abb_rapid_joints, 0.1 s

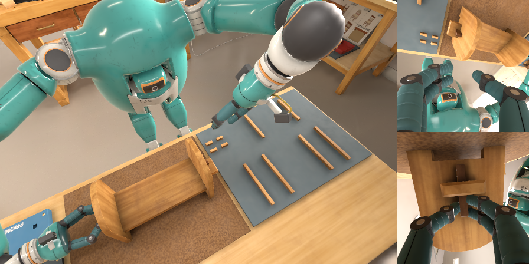R joints 68 79 -67 68 -5 87 -25, 482 -293 873, -11 98 -18, -99 -10 3, 5, tips 0 -10 145, 12 12 146, -12 12 146. L joints 117 54 -58 76 -55 103 -15, 500 80 1083, -30 -38 -88, 32 -90 28, 30, tips 0 24 145, 12 -23 146, -12 -23 146. Torso joints 402. Base. Camera 742 -77 1445, -54 21 -81, 45 89 -8
T_ROB_R: MoveAbsJ [67.6,78.8,-67.2,68.4,-5.5,86.8,-24.8], vmax, fine, tool0;
T_ROB_R: g_MoveTo 5.4;
T_ROB_R: Set_thumb [0.0,-10.5,145.0];
T_ROB_R: Set_index [11.5,12.0,146.4];
T_ROB_R: Set_middle [-11.5,12.1,146.0];
T_ROB_L: MoveAbsJ [116.6,54.4,-58.5,75.9,-55.0,103.2,-14.7], vmax, fine, tool0;
T_ROB_L: g_MoveTo 29.6;
T_ROB_L: Set_thumb [0.0,23.9,145.3];
T_ROB_L: Set_index [11.5,-23.0,146.5];
T_ROB_L: Set_middle [-11.5,-22.6,146.4];
Set_torso [401.9];
Set_base [0.0,0.0,0.0];

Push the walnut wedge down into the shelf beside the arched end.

T_ROB_R: MoveAbsJ [67.5,78.7,-67.2,68.3,-5.5,86.7,-24.8], vmax, fine, tool0;
T_ROB_R: g_MoveTo 0.0;
T_ROB_R: Set_thumb [0.0,-9.5,145.0];
T_ROB_R: Set_index [11.5,11.0,146.4];
T_ROB_R: Set_middle [-11.5,11.0,146.0];
T_ROB_L: g_MoveTo 29.4;
T_ROB_L: Set_thumb [0.0,24.2,145.2];
T_ROB_L: Set_index [11.5,-23.1,146.4];
T_ROB_L: Set_middle [-11.5,-22.5,146.3];
Set_base [0.0,0.1,0.0];
